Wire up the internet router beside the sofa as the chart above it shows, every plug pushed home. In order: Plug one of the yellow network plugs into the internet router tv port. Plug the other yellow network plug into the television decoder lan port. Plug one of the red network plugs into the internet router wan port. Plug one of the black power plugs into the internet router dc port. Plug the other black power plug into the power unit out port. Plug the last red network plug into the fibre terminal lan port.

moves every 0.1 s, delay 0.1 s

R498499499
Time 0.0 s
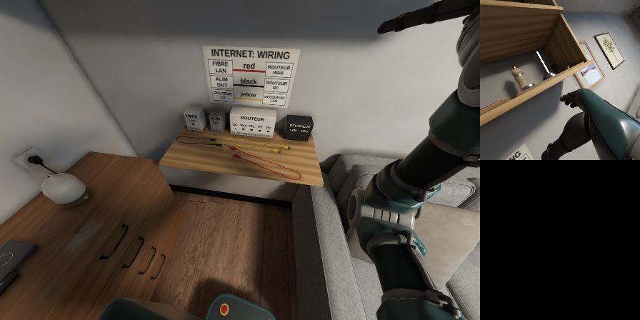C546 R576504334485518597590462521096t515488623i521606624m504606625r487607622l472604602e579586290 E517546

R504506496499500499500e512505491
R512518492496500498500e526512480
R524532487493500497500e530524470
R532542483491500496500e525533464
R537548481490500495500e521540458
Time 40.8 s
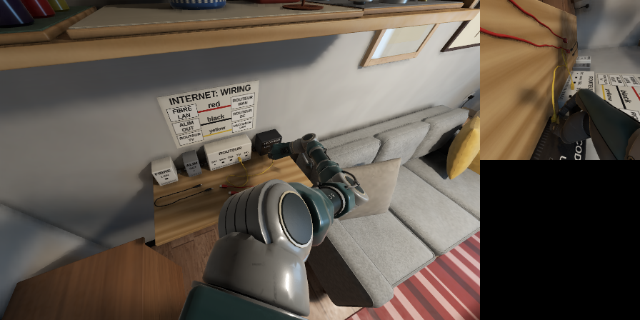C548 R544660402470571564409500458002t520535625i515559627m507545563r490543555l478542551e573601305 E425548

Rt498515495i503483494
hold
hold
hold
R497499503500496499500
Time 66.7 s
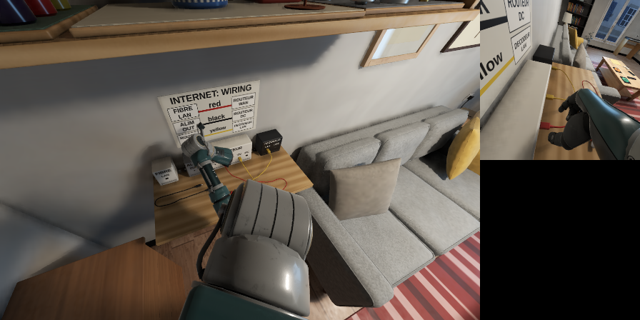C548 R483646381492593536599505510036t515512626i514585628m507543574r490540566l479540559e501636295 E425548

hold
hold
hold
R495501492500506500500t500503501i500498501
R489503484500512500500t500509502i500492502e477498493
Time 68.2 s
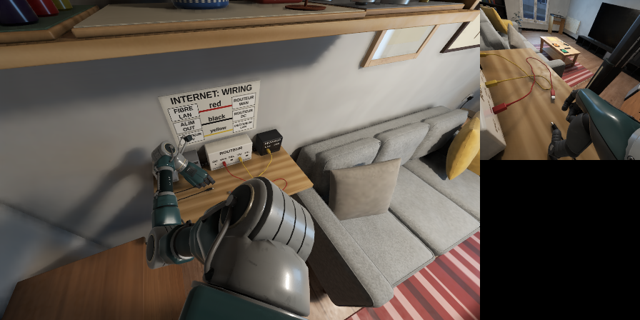C548 R464653356521593529578502437022t517521606i516573608m507543574r490540566l479539560e455618278 E425548

R495524491499513500500t500503498i501497498m500500498r500500498l500501498e498496509
R500523497500508500500t500497500i501497500m500500501r500500501l500501500e506504511
R503515499t501502500m500500501r500500501
Rt501503501i500497501l500500501
R500500499
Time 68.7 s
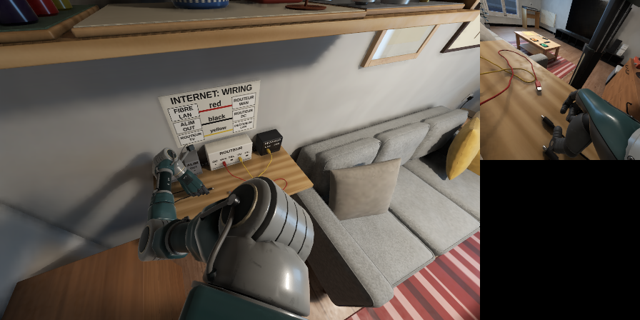C548 R461663351527594522563500423015t517525606i518567607m507543574r490540565l478540559e453616280 E425548

Rt500501500i500498500
Rt500504498i501494498m500500498r500500498l501500498
R503505501t499498500i499503500m500501500r500500499l501500500
R506515504r500500501e511508510
R508521505499500500500t500497501m500500501r500500501e517512514
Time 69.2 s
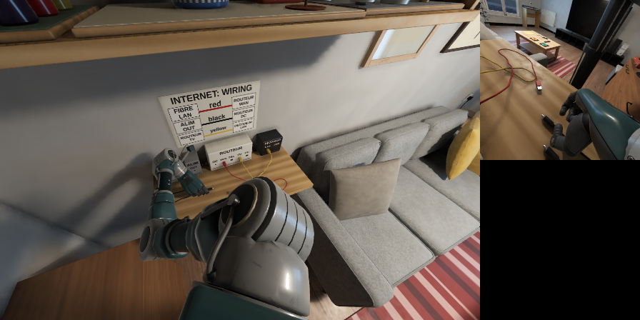C548 R461664351527594523563500423008t518529605i518562607m507543573r490540565l479540559e453616281 E425548

R507520505e515511512
R505514502e508506508
R503509501
R502505499
R501504499
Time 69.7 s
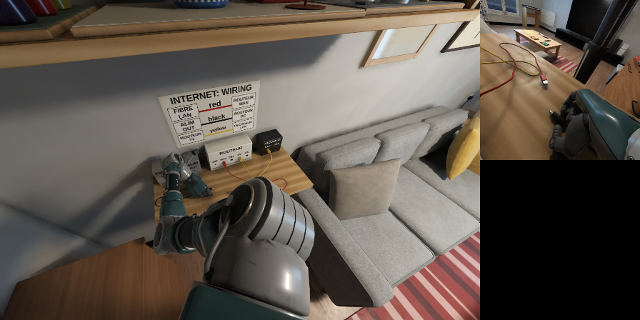C548 R464672354527594522563500422014t519527606i517567608m507543574r490540566l479539559e459620285 E425548

Rt498499500
hold
Rt498499501
Rt498499501
hold
Rt499504501i500495501
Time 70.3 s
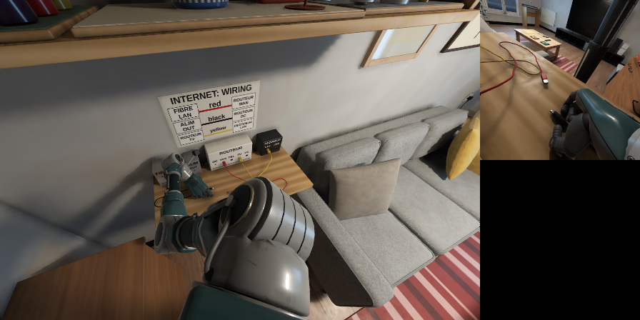C548 R464673354527594522563500422013t518527606i517568607m507543574r490540566l479539559e459620285 E425548

hold
Ri501495500
R501502498t500503500i501495500
Ri501495500
Rt499502500i500495500
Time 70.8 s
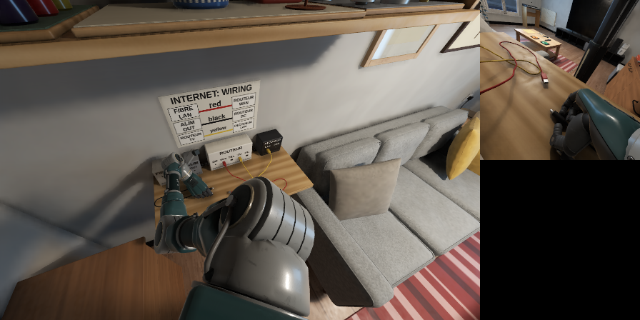C548 R464673354527594522563500423007t518530606i518561608m507543574r490540566l479539559e459620285 E425548

Rt499503500i500495500
Rt499504500i500495500
Rt499500500i500499500
Rt500504498i501496497m500500498r500500498l500500499
Rt501509496i502492495m500500497r500500497l500500497
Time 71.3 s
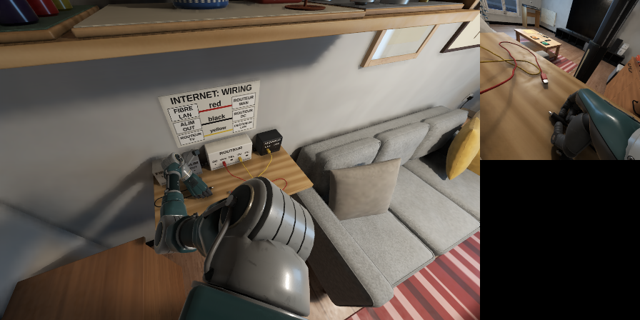C548 R464673354527594522563500423003t518532606i518557608m507543574r490540566l479539559e459620285 E425548

Rt501511495i502489494m500500497
Rm500500497r500500497
Rt501511495i502489494m500500497r500500497l501501498
Rm500500497l501501498
Rm500500497r500500497l500501498
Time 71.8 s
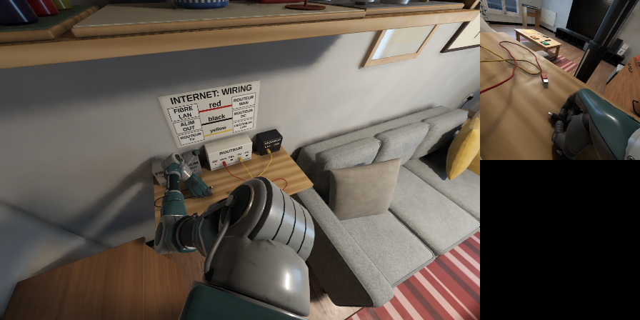C548 R464673354527594522563500423000t518535605i519556607m507543569r490540562l479540556e459620285 E425548

Rm500500497l500500498
Rm500500497r500501497l500500498
hold
Rm500500497r500501498l500501498
R503494500500497499500
R504485503500492498500m500501498r499501498
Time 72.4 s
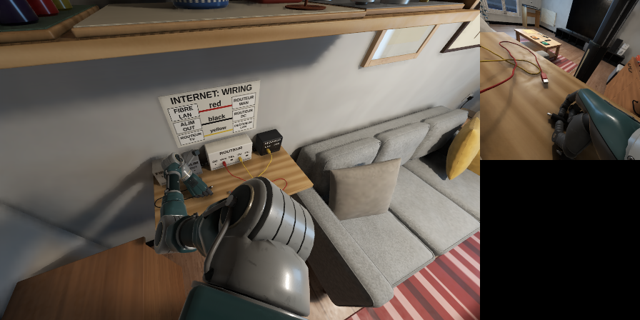C548 R464673354527594522563500423000t518535605i520556607m507543565r490541558l479541553e459620285 E425548

R507479506499485497500t502508497i501490495l500501499
R509481508498479496500t502504498i500493497m500502499e516513494
R511487510498475495500t501503499i499495497r500502499e527520496
R512492511498473495500t502504498i499494496e533522497
R512494511498472495500i500494497e532520495
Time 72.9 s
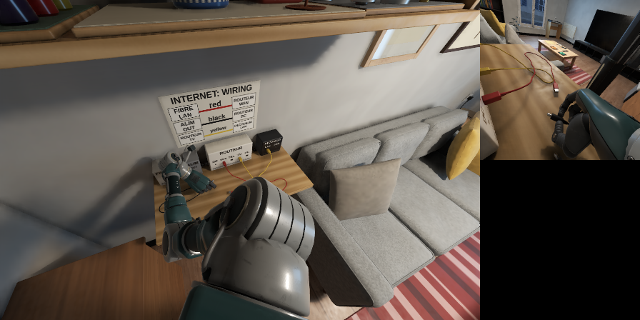C548 R467666358525593527582494443001t518535606i519556608m507545562r490542556l478542551e465625282 E425548

R511496511498472494500t501504498e533519494
R511497511498472494500e532517494
R512498511498472494500e532515493
R512498510499473495500e532513492
R511498510499475496500
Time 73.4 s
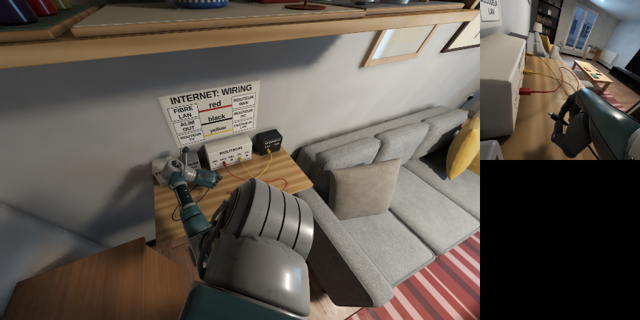C548 R472664365519592535598484488001t519534606i518556608m507546562r490543556l478542551e481634279 E425548

R510498509499477496500
R509498508499480496500
R508498506499484497500
R506498505499487498500
R504499503500491498500
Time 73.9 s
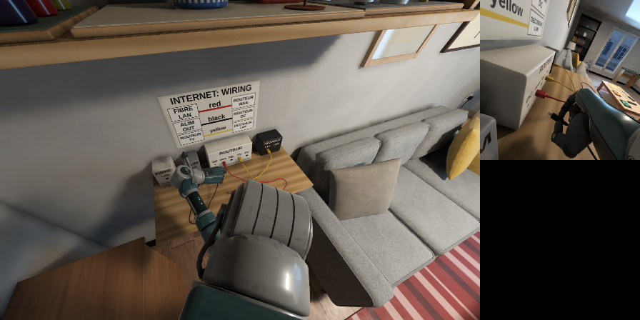C548 R476663370512592538594477526001t519534606i518556608m507546562r490543556l478542551e495639276 E425548

hold
hold
R500499500500500500500
R498499508498496500500
R496499516497492500500
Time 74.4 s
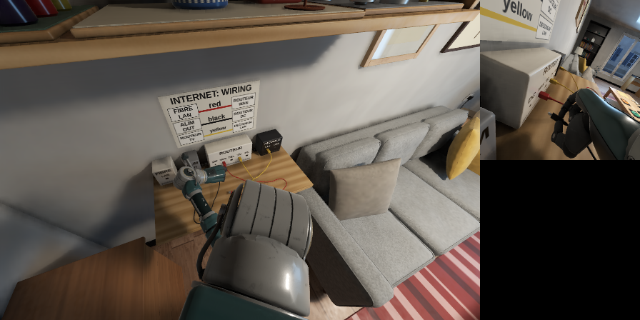C548 R477663371510591539591476533001t519534606i518556608m507546562r490543556l478542551e498640275 E425548

R495499519497490499500
R496498516497492499500
R498499508
R500499502500498500500
hold
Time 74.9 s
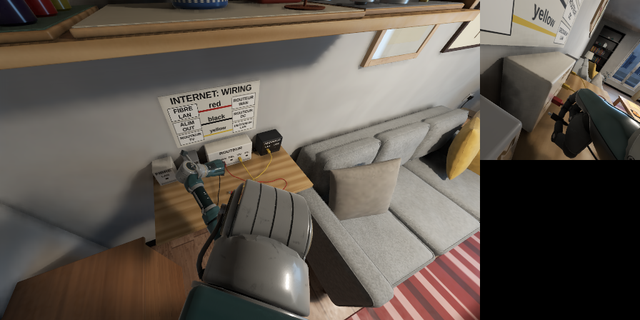C548 R475663378507593535586476545001t519534606i518556608m507546562r490543556l478542551e498639281 E425548

hold
R500499499
Re503500504
R500498499501499501500
R500498501e509500508
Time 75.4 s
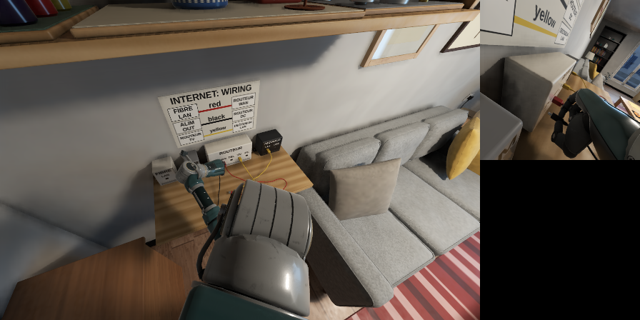C548 R474663378507593536585476546001t519534606i518556608m507546562r490543556l478542551e499639281 E425548

R498498504e507499512
R498499507e503498514
R497500505e499498509
R498499503
Ri501493496
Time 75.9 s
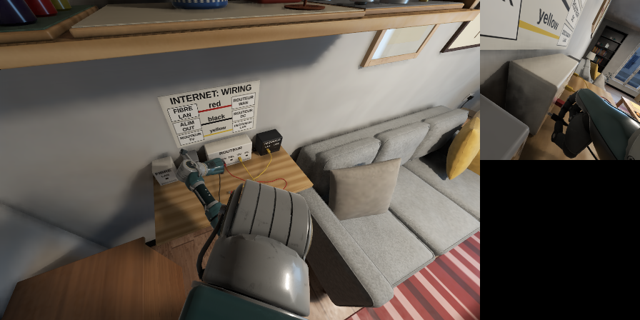C548 R473663380506593537585476547001t519535606i519556608m507546562r490543556l478542551e501639285 E425548

Rt500505498i502492495
Rt500507497i502491494
Rt500508496i502490493
Rt501509496i502489493
Rt502510495i503488492
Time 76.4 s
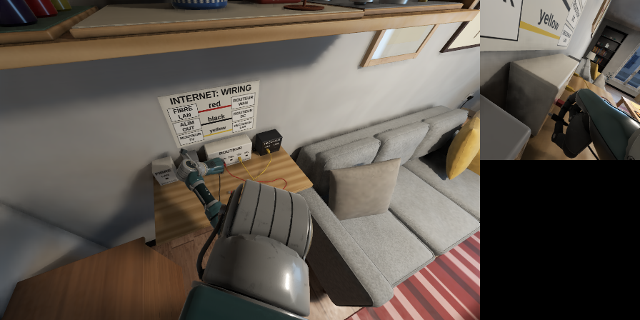C548 R473663381506593537585476547001t518535606i519556608m507546562r490543556l478542551e501639286 E425548

Rt502518490i504482486m500499501r500500501l500499501
R500499500500499500500t503525483i506476479
Rt504526483
Rt504526482i507474478l501500500
R498499500r500500499
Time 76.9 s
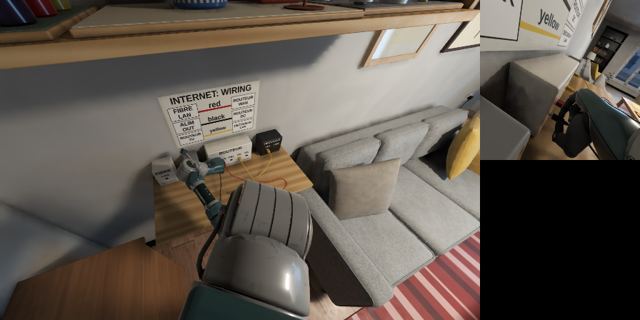C548 R473663381506593537585476547000t518536606i519556608m507545563r490543556l478541552e501639286 E425548

R497499503500501500500i507474477
R495499506500502500500l500500499
R494498508500503500500
R493498510501503500500
R492498512
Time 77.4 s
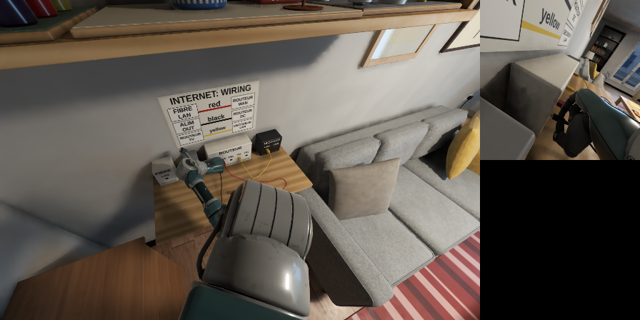C548 R473663382507593536586476545000t517537606i518556608m507545563r490543556l478542551e499638288 E425548

R492498512501501501500t506525481i507473478
hold
hold
hold
hold
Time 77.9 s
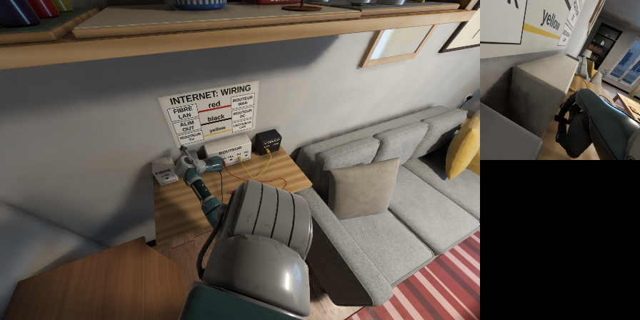C548 R472663385507593536588477542000t512538605i518557609m507545563r490543556l478542551e496637291 E425548

R495499506t505514492i503484490
R496499504t501500500i500499500
R496499503t500499500i500501500
Rt501498500i499502500
R499501496501501500500t501498499i500502499
R502501490503502500500t500497500i500502500
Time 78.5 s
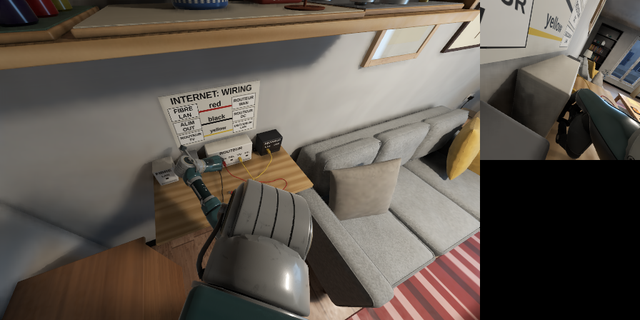C548 R472663385507593537588477542001t512536605i518559609m507545563r490543556l478542551e497637289 E425548

R504501488504503501500i500501499
R504501490504503501500t500500501
R502501494t500501500
hold
Ri500500501
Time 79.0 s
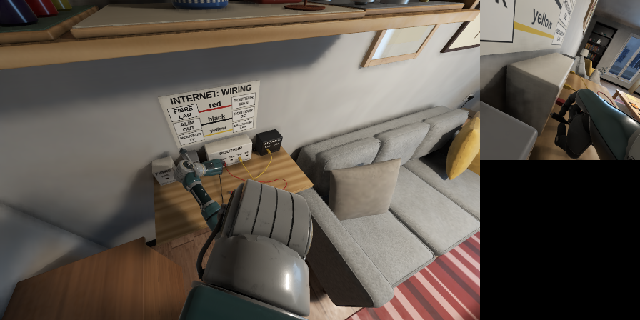C548 R472663381507591541590476537004t512534605i518561608m507545563r490543556l478542551e498638285 E425548

hold
hold
Rt505503501i500499499m499499511r500497510l501497509
hold
Rt505503501r500498509
Rt502498500i500498499
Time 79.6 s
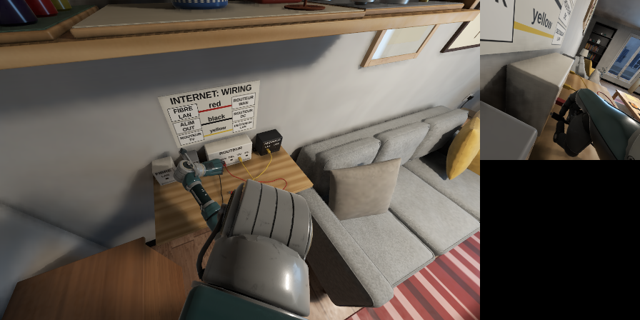C548 R472663381508591541590476537001t516536606i518561608m506543573r490540564l479538559e498638285 E425548

Rt501502498i501494497m501500500r500500499l500501499
Rt501507496i502489495m500500497r500500497l501500497
Rt502511494i503488493
Ri502490495m500500497r500500497l501501497
Ri502489494m500500497r500500497l501500497
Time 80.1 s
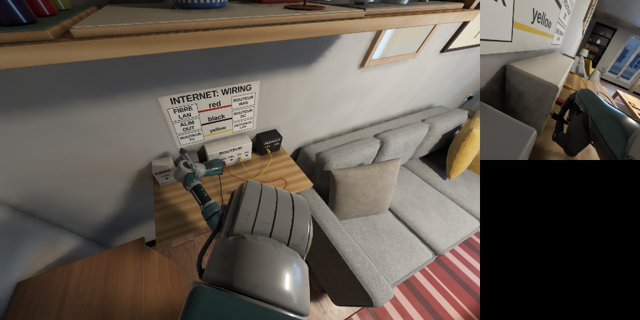C548 R473664381508591541590476537000t517537605i519558607m506543571r490540563l479539557e498638285 E425548

Rt501510495m500500497
Rm500500497r500500497l500500498
Rm500500497l500500498
hold
Rt502513493i501486491m500500497r500501498l500501499
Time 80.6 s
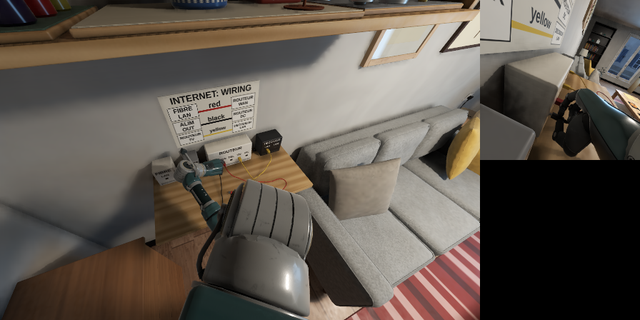C548 R473664381508591541590476537000t518537605i521558608m506543566r490540559l479539553e498638285 E425548

R499497499t503521486i502478484m500501498
R499496499t504525482i505476480l500501499
Rt504526481i506475480m500501499r499501499l500501499
Rt505526481
R498498502501501500500i506474479m500501499l500501499
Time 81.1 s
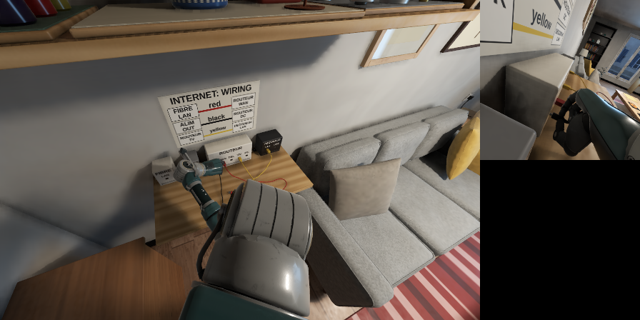C548 R473663381508591541590476537000t517538606i518558608m506544564r490541557l479541552e498638285 E425548

R497498504501503500500t505525480r500501499l500501499
R495497507501503501500
R494497509500503501500
R494498511500502500500
R494498512501502500500
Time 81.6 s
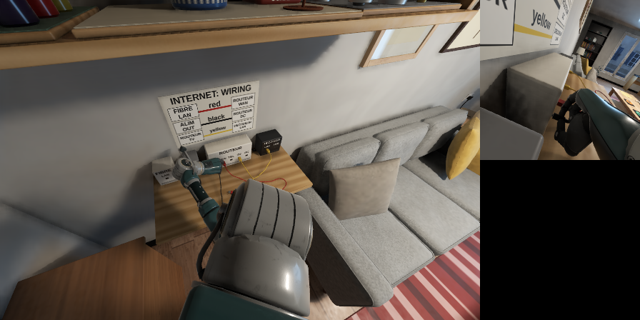C548 R471663383509591540591476533000t515539606i518559608m506545563r490542556l478542551e495637288 E425548

hold
hold
hold
R497498506t504513491i503485491
R497498504t501500500i500499500
R498498503t500499500i500501500
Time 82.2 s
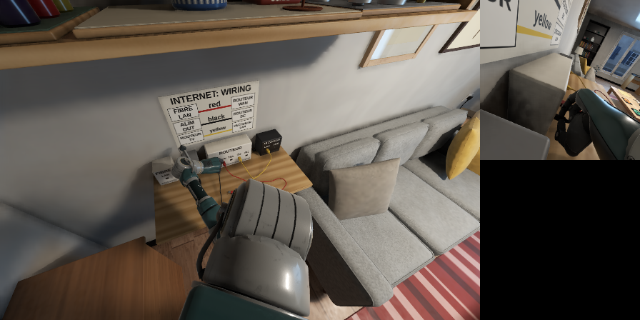C548 R471663384510591540592476531000t514539605i519559608m506545563r490542556l478542551e493637290 E425548

Rt501499500i500502500
Rt500498500i500502500
R501497497t500497500i499502500
R502487493t501490501i499507499m500499504r500499504l500499503
R504476488t502490502i499508499m500498507
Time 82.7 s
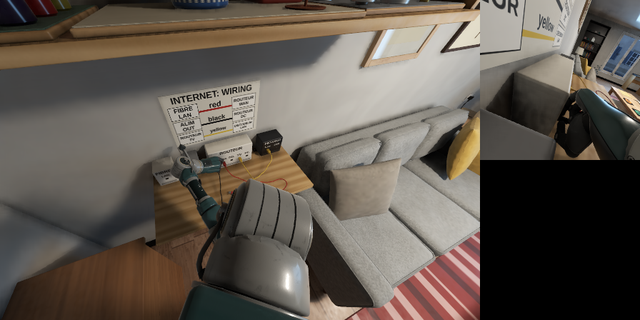C548 R471662384510591541592476531003t514536605i518562609m506545563r490542556l478542551e494637289 E425548

R504466479500500501500i499504499m500498507r500497504l501498506
R501465471499500503500t502497500m500500506r500499505l500499503e503503488
R486476467498500507500i500498500m500500505l500500503
R471491467497501511500i500499500r500501503l500500502
R461505468497501512500r500500502
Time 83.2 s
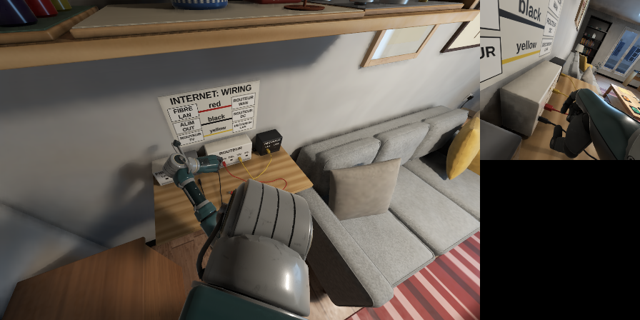C548 R468649372504592539593483532013t517527606i517567608m506543573r490540564l478540557e494638283 E425548

R462514471497501512500r500500502e483498481
R470522478498500510500l501500501e497500491
R480526486498500507500e504502497
R491527494499500504500e505502499
R496524498l500499501
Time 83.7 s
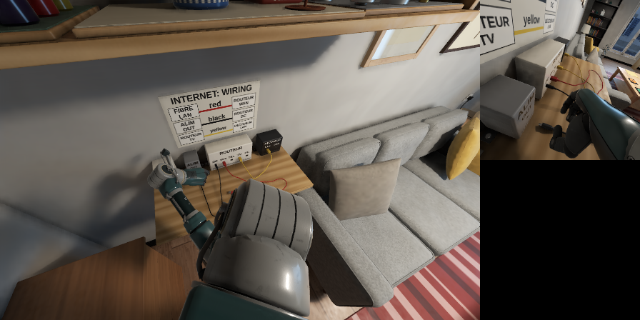C548 R453657361490593536595498532013t517527606i517567608m506543574r490540566l479540559e489637276 E425548

R500515499
R501506499
hold
hold
hold
R502509504500494500500t500499500i500501500
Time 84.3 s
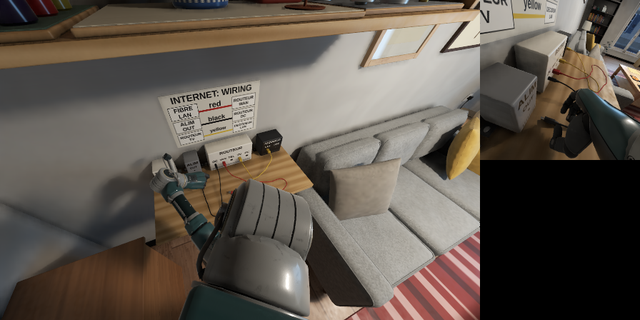C548 R452663361488593535595500532013t517527606i517567608m506543574r490540566l479539560e490638275 E425548

R502518508500488500500
R502521508499490500500
R500517505
R499512503
R499508501
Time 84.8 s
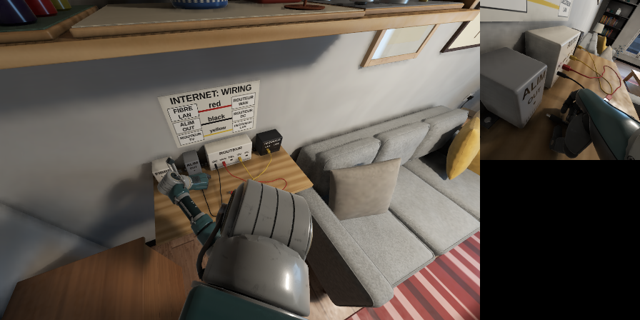C548 R452672364484593533591500542015t517526606i517568608m506543574r490540566l479539560e494639276 E425548

hold
hold
R501501499t500502500i500497500
Rt500504500i500495500
R501502499
Ri500495500
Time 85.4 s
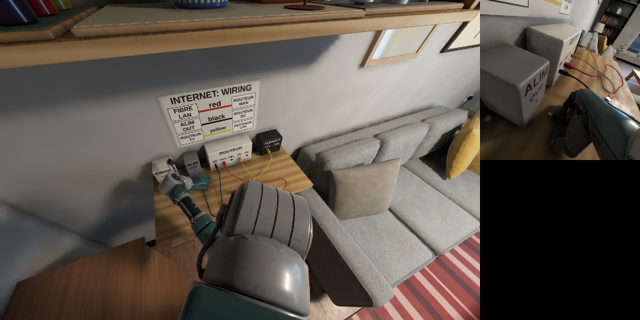C548 R452673365484593533591501542012t517527606i517566607m506543574r490540566l479539560e494639277 E425548

Rt500502501i501495501
Rt500502501
Rt500503501i501495501
R500502499t499503500i500495500
Rt499504500i500495500
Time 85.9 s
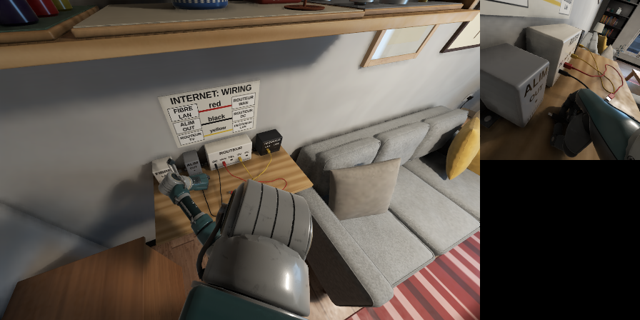C548 R452673365484593533591500542005t518531606i519560608m506543574r490540566l479539560e493639277 E425548

R501500498i500495500
R502493496t500501499i500498499
R502484493500501499500t500505497i501494496m500500498r500501498l500501498
R501477491500503499500t501510494i502491493m500500497r500500497l501500497
R500476489499504499500t501506497i501495496m500500497l501501497
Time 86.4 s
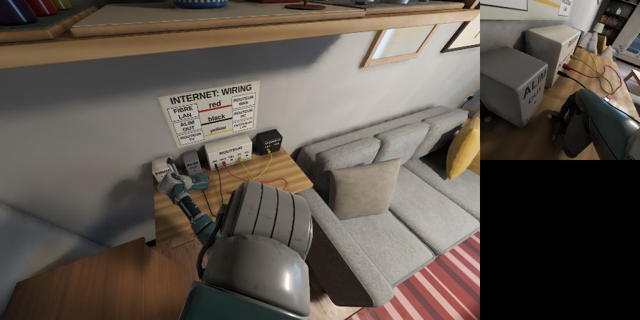C548 R452671364484593533591500542002t517533606i518556608m506543574r490540566l479539560e493639276 E425548

R498483490498506499500t501503499i501496498m500500497r500500497l501501497
R497490492498506499500m500500497r500500497
R498496496499504499500m500500497l500500498
R500499498t500503498m500500497r500500497l500500498
hold
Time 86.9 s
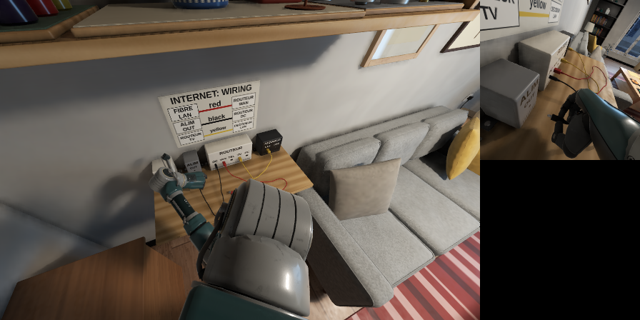C548 R451663360489594532594500534000t518534606i519556607m506543569r490540561l479540555e489637275 E425548

Rm500500497r500501497l500501498
hold
R498499504e499499508
R495498514501501501500m500501498r499501498l500501498e494496516
R493498522502502501500
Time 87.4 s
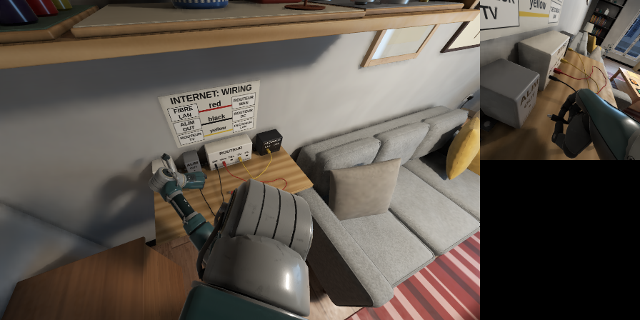C548 R451663361489594532594499534000t518534606i519556608m506543565r490541558l479541552e488637276 E425548

R493498521
R494498515m500501499r500502499
R497499508
R498499504
R499499503
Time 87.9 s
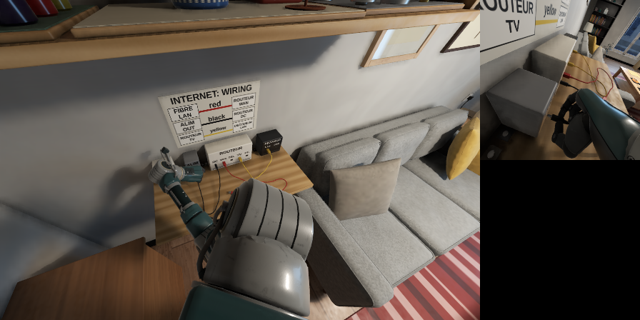C548 R448663369489594533595500532001t518534606i519556608m506545563r490542556l478542551e484635283 E425548

Rt501505498i501494497
R500499501i501493497
Rt501506497i501492496
Rt501508496i501491495
Rt501509496i502490495
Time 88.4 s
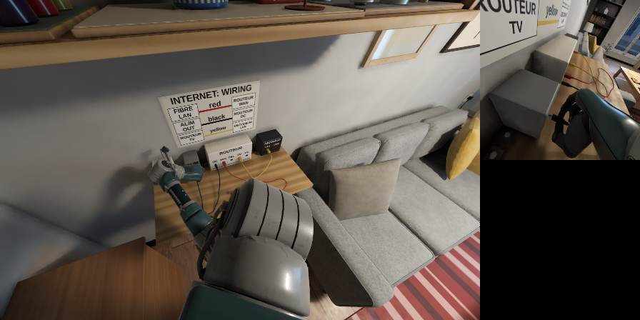C548 R447663371489594533595500532001t518535606i519556608m506545563r490543555l478542551e484635284 E425548

Rt502513493i503486492r500500501l500500501
R501499501500496501500t503521487i505479485m500500501
R502499501500493501500t504526481i506475479
R502498501500494500500t504527481
Rt505528480i507474478
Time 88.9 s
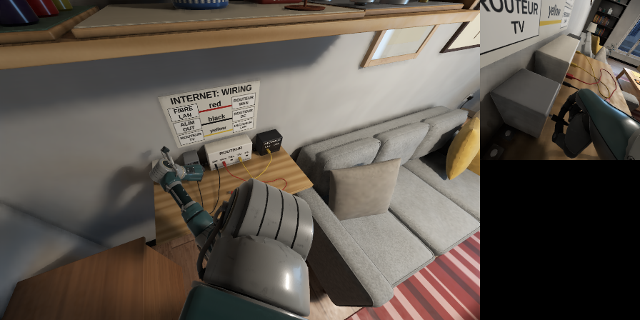C548 R447663371487594533593500537000t517535606i519555608m506545563r490543556l478542551e485635284 E425548

R499499503500500500500i507474477m500500499r500500499
R497499506501502500500i507473477
R496499508501504500500
R496498509501504500500
R495498511500503501500
